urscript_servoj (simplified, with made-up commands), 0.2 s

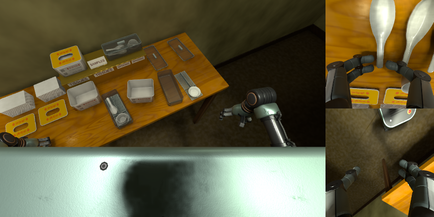R joints -10 31 110 31 -97 -60, 364 -359 147, 0 0 -100, 33 94 0, 87, tips 0 -53 146, 12 52 147, -12 51 147. L joints -19 53 54 73 -46 -98, 247 672 23, 12 5 -99, -48 87 -2, 22, tips 0 20 130, 12 -19 131, -12 -19 131. Torso joints 945. Base. Head 0 65. Camera 112 1 834, 42 0 -91, 0 -100 0
right: servoj([-0.1830, 0.5386, 1.9258, 0.5355, -1.6958, -1.0556])
right: rq_move(78)
right: set_thumb([0.000, -0.053, 0.146])
right: set_index([0.012, 0.052, 0.147])
right: set_middle([-0.012, 0.051, 0.147])
left: servoj([-0.3382, 0.9281, 0.9504, 1.2729, -0.8073, -1.7109])
left: rq_move(210)
left: set_thumb([0.000, 0.020, 0.130])
left: set_index([0.012, -0.019, 0.131])
left: set_middle([-0.012, -0.019, 0.131])
set_torso([0.945])
set_base([0.000, 0.000, 0.0000])
set_head([0.0000, 1.1403])

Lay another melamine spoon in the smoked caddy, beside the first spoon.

right: set_middle([-0.012, 0.052, 0.147])
left: servoj([-0.3000, 0.8992, 0.9044, 1.2515, -0.8061, -1.7418])
left: rq_move(209)
left: set_thumb([0.000, 0.021, 0.130])
